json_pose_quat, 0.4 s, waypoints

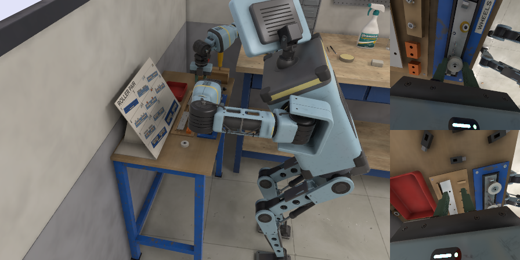R 527 -299 71, 1 1 -100, -100 -1 -1, 29. L 421 -5 29, 0 0 -100, -100 0 0, 35. Base. Camera 243 1217 951, 16 -78 -61, -98 -21 1
{"right": {"position": [0.527, -0.299, 0.071], "rotation": [0.007, -0.709, 0.705, -0.001], "gripper": 0.029}, "left": {"position": [0.421, -0.005, 0.029], "rotation": [0.001, 0.708, -0.706, 0.000], "gripper": 0.035}, "base": [0.000, 0.000, 0.000]}

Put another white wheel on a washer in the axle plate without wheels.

{"left": {"position": [0.421, -0.004, 0.029], "gripper": 0.043}}
